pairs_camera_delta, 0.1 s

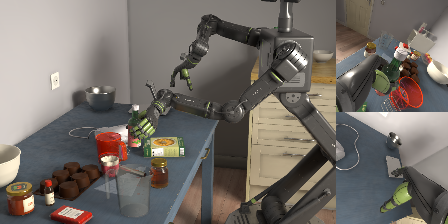R 67 -123 2267, 2 95 30, -73 -19 66, 96, tips 15 -12 123, 24 105 124, 6 106 125, -10 40 66, -21 39 60. L -147 69 1856, -82 56 -12, -32 -28 91, 33, tips 16 -20 124, 18 -65 125, 4 -70 125, -13 -73 122, -29 -68 109. Camera 753, -1 -96 -29

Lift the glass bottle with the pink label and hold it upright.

R: position x=+0 y=-18 z=-5 thumb thumb_x=+0 thumb_y=+0 thumb_z=+0 index index_x=+0 index_y=+0 index_z=+0 middle middle_x=-1 middle_y=+0 middle_z=+0 ring ring_x=+0 ring_y=+0 ring_z=+0 little little_x=+0 little_y=+0 little_z=+0 | L: position x=+1 y=-20 z=-6 rotation rx=+0.2 ry=+0.0 rz=-0.3 grip=-15 thumb thumb_x=+3 thumb_y=-41 thumb_z=-16 index index_x=+2 index_y=+24 index_z=-9 middle middle_x=+1 middle_y=+13 middle_z=-4 ring ring_x=+1 ring_y=+5 ring_z=-1 little little_x=+2 little_y=+3 little_z=-1
